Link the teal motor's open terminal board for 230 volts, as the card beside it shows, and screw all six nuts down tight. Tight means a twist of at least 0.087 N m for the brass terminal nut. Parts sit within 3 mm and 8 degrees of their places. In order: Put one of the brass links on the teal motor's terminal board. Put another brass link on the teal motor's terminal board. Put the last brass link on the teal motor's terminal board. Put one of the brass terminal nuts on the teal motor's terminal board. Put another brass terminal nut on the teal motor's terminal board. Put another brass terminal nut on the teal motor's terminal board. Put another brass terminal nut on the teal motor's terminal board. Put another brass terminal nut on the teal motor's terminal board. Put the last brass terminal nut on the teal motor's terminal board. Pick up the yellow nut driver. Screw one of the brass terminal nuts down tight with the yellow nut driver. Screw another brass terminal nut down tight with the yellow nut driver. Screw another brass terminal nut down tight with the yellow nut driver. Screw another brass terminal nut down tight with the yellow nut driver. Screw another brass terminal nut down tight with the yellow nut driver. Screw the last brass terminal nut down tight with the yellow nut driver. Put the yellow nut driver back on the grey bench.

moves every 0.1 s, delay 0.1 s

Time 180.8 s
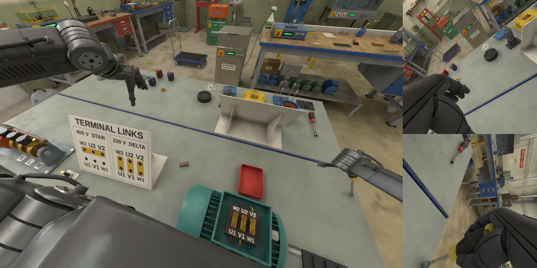C550 R661630306550580466563493577027t512525605i518563606m504566605r489569602l477569592e628563234 L450565351500600500487500401081t513510603i518411604m503410605r489410602l476412586e389522278

Rt501515495i499492498m500499499r500493500l500496500
Rt502525490i499487497m500496498
Rt503531485i499483495m500492497
Rt503528487m500491498
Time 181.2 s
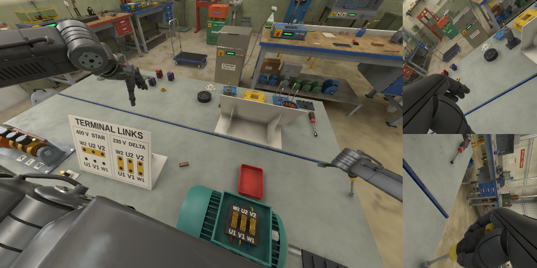C550 R661630306550580466563493577024t512528605i518563605m503566605r490560602l477561592e628563234 L450565351500600500487500401081t513510603i518411604m503410605r489410602l476412586e389522278

Ri499482495
R499497499m501490498 L499498498
R500492499e499493502 L499493498e501492501
R500484499e499485503 L499485499e501484501
R500476499e499477502 L499476499e501476501
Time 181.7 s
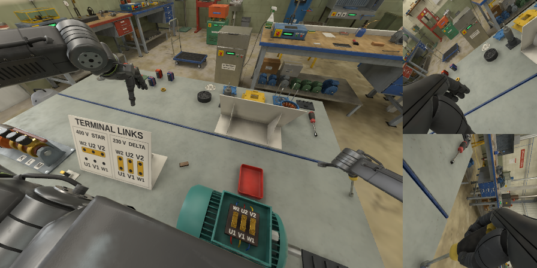C550 R661629306550580466563493577022t512529604i518562605m503566605r490559602l477560592e628563234 L450565351500600500487500401081t513510603i518411604m503410605r489410602l476412586e389522278

R499469499e500473501 L499470499e501472501
R499466499e500471501 L499467498e501469500
R499467499e500471501 L499468498e501469500
R499471499e500472502 L500470498e501470501
